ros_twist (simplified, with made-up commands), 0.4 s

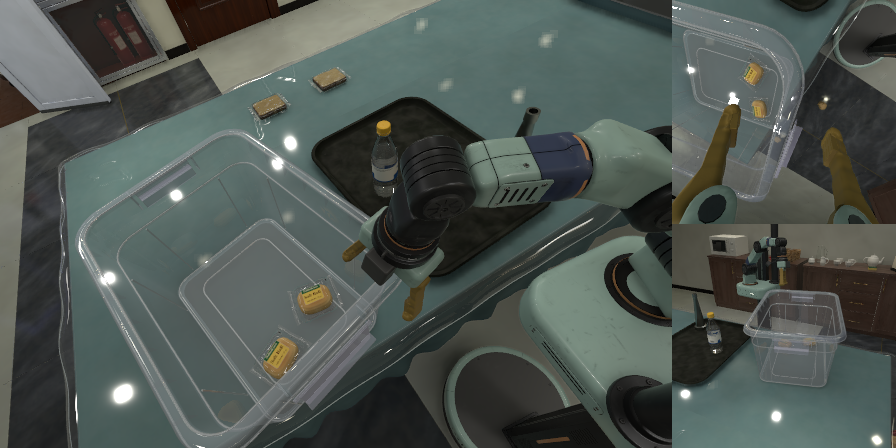R 207 369 329, 16 17 -97, -92 -34 -21, 100. Camera 21 449 756, 58 -11 -81, -38 -91 -14

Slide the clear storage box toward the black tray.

twist: {linear: {x: 0.018, y: 0.019, z: -0.093}, angular: {x: -0.02, y: -0.01, z: 0.02}}
gripper: {position: 0.060}
